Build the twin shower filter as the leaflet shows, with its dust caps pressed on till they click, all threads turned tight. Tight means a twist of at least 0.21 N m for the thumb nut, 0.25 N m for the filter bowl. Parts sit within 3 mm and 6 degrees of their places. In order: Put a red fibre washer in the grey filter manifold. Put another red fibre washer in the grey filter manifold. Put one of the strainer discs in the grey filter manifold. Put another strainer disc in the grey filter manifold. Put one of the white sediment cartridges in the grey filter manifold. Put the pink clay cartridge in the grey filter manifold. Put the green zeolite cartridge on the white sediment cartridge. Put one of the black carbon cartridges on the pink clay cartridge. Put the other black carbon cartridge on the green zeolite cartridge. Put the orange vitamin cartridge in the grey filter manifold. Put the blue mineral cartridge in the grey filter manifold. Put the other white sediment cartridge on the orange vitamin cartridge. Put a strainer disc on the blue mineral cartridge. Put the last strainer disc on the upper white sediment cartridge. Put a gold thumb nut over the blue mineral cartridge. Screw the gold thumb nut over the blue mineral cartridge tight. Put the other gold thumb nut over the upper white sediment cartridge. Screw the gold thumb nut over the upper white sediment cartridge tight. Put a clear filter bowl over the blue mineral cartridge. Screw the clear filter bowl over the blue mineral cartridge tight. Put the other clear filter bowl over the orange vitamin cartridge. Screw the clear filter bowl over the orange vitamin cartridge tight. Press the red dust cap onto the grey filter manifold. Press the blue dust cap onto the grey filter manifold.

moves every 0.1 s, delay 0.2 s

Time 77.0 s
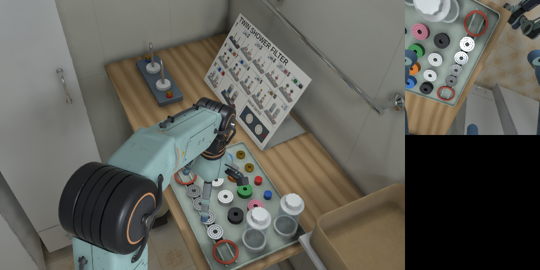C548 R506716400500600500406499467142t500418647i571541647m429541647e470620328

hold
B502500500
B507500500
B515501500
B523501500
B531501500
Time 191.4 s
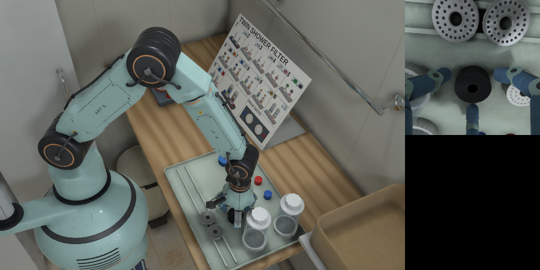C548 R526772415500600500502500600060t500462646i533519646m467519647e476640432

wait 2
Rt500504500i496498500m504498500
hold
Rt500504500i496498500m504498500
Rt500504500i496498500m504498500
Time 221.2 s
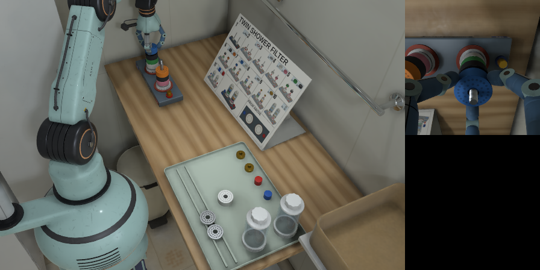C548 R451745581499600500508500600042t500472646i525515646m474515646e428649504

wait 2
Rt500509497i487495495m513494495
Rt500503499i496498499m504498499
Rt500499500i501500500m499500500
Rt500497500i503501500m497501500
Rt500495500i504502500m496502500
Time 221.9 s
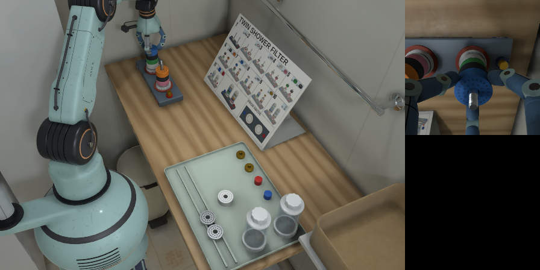C548 R451745581499600500508500600043t500472646i526515646m473516646e428649505

Rt500491500i506504500m494504500
Ri505503500m496503500
hold
R500498500
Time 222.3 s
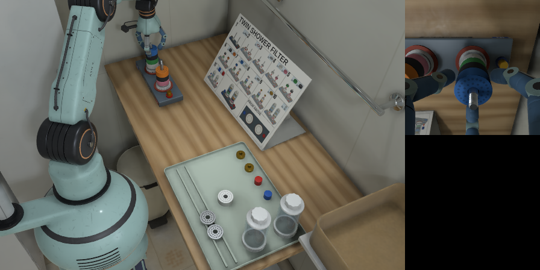C548 R451745581499600500508500600055t500465646i531518646m468518646e428649504

R500491500
R501482499
R502474495
R503470487
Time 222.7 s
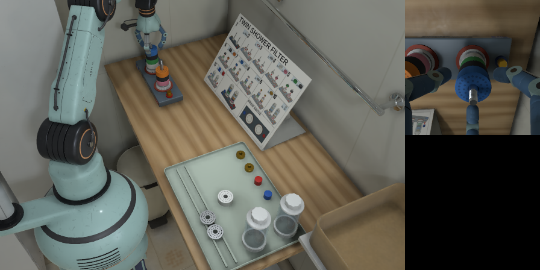C548 R451742581499600500508500600060t500462646i533519646m467519646e427648503

R507472473
R512475459
R515481451
R515487449
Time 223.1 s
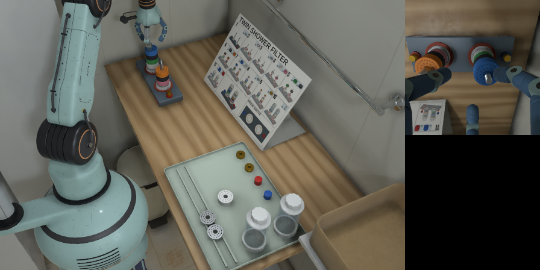C548 R454731573499600500508500600060t500462646i533519646m467519646e427641497

R517492448
R519496448
R520501448
R521505450
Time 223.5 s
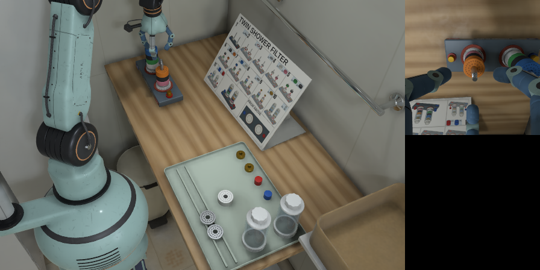C548 R461725550499600501508499600060t500462646i533519646m467519646e425629481

R522508451
R523511451
R524514451
R523516453
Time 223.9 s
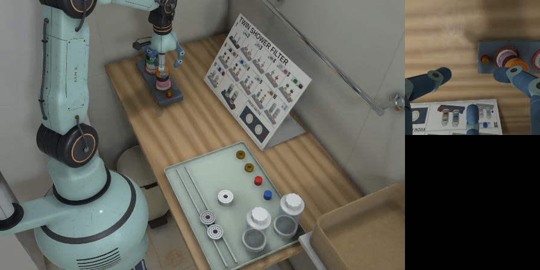C548 R472729526499600501508499600060t500462646i533519646m467519646e425622467

R524517453
R524517453
R524518453
R524519454
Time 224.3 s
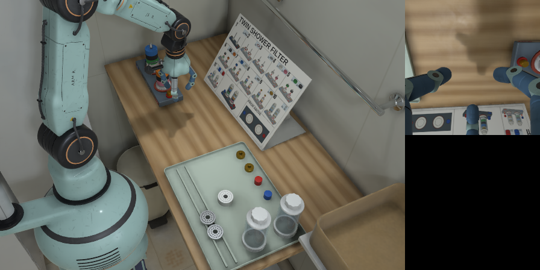C548 R481735508499600501508499600060t500462646i533519646m467519646e427621463

R524519454
R524519453
R523519453499500499500
R523519453
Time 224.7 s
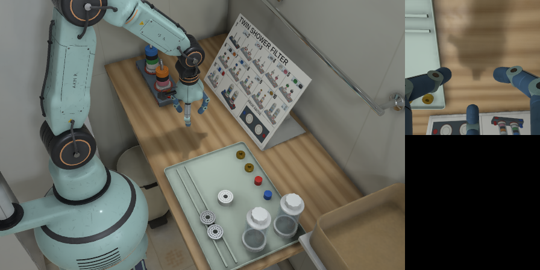C548 R492743488499600501508499600060t500462646i533519646m467519646e433621460

R523519453
R523519453
R523518452
R523518452
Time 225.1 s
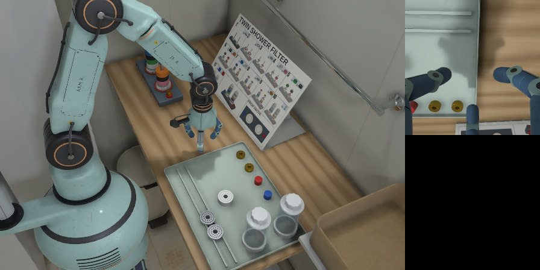C548 R503752465499600501508499600060t500462646i533519646m467519646e446624456

R523518452
R523518452
R520516456
R517514463
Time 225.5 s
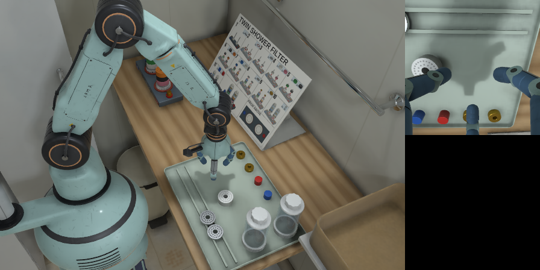C548 R513760444499600501508499600060t500462646i533519646m467519646e459629448

R512512473
R508509483
R504504492
hold
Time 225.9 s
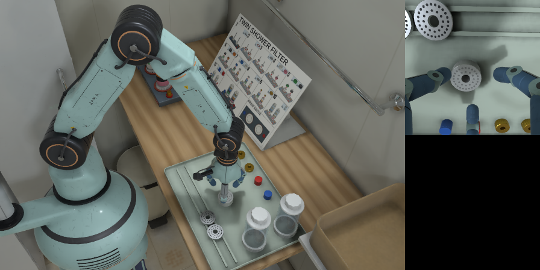C548 R518765431499600501508499600060t500462646i533519646m467519646e467633441

hold
hold
R501505500
R501509500
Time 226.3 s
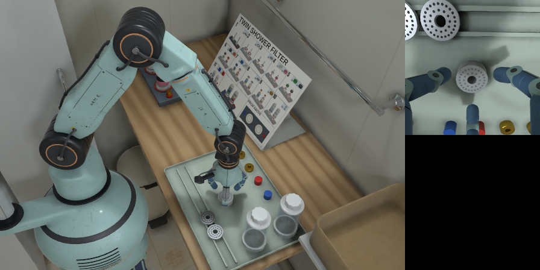C548 R519765431500600500508500600060t500462646i533519646m467519646e467633441

R501512500
R500512500
R500510500
R500509500
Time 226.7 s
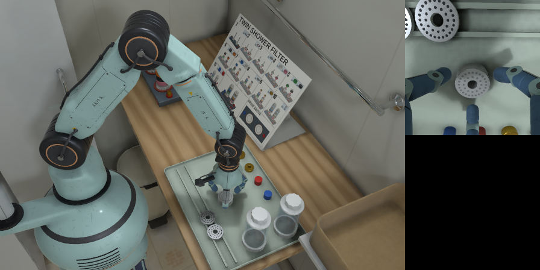C548 R519770431500600500508500600060t500462646i533519646m467519646e470635441

hold
hold
R500500500
hold
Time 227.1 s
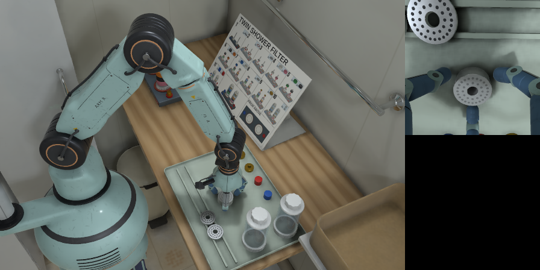C548 R519772431500600500508500600060t500462646i533519646m467519646e472637441

Rt500504500i496498500m504498500
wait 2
Rt500504500i496498500m503498500
Ri496498500m503498500
Rt500504500i496498500m503498500
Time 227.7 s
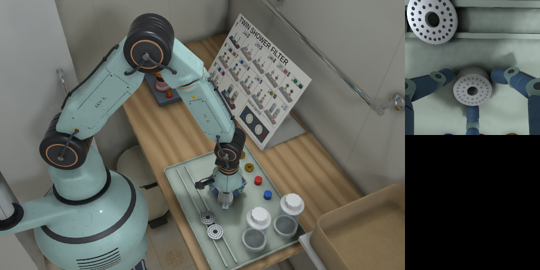C548 R519772431500600500508500600053t500465646i530517646m470518646e472637441

Rt500504500i496498500m503498500
Ri496498500m503498500
Rt500501500i498498500
Rt500506498i491495497m509495497
Rt500511496i485491493m515491494
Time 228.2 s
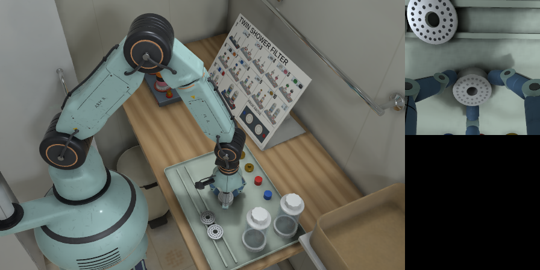C548 R519772431500600500508500600045t500469646i526515647m473516646e472637441

Rt500513495i484490492m516491493
Rt500512496i485491493
hold
hold
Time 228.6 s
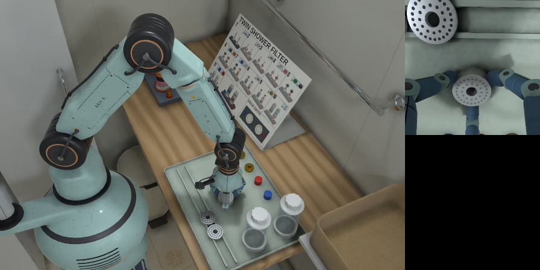C548 R519772431500600500508500600042t500470646i524514646m474515646e472637441

R500494500i486491494
R499488502
R495487511
R491490521
R487489533
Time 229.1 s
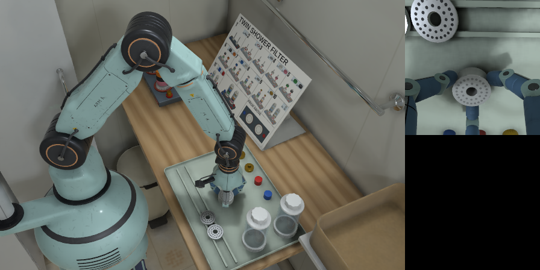C548 R519770431500600500508500600042t500470646i524514646m475515646e470635441

R482486542
R480484546500500500500
R480484546
R480483546
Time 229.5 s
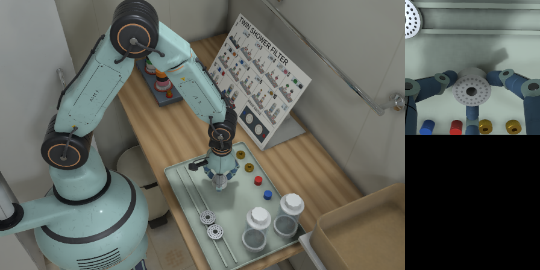C548 R512763447500600500508500600042t500470646i524514646m475515646e459629451

R480482547
R481480546
R481479545
R481477545
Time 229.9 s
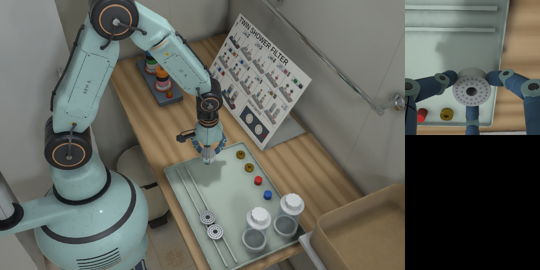C548 R503756467500600499508501600042t500470646i524514646m475515646e447625458

R481476544
R482475543
R483474543
R483474543
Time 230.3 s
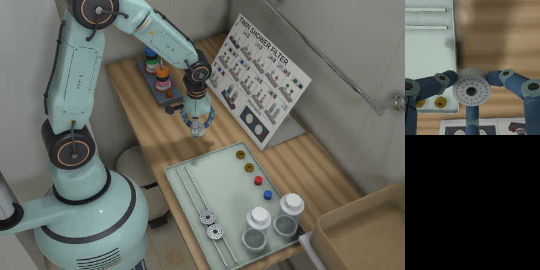C548 R494746486500600499508501600042t500470646i524514646m475515646e435622462

R482476543
R481478545
R481481546
R481486547
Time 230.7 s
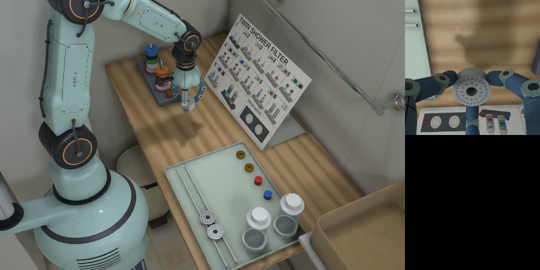C548 R486735505500600499508501600042t500470646i524514646m475515646e429621464

R480490548
R480494548
R479497549501500501500
R479500548
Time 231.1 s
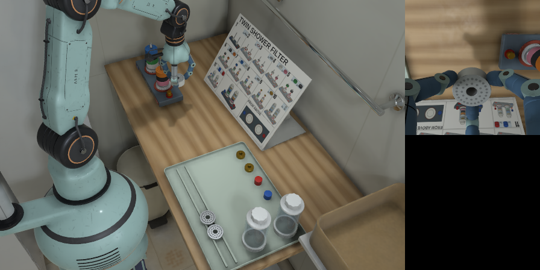C548 R478729523500600499508501600042t500470646i524514646m475515646e427623468

R480502547
R482504543
R485505536
R489505527
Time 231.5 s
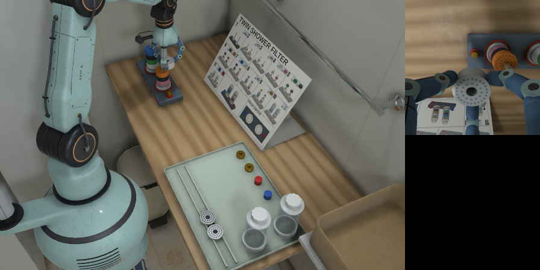C548 R469729544500600499508501600042t500470646i524514646m475515646e428628478

R493504517
R497502508
hold
hold
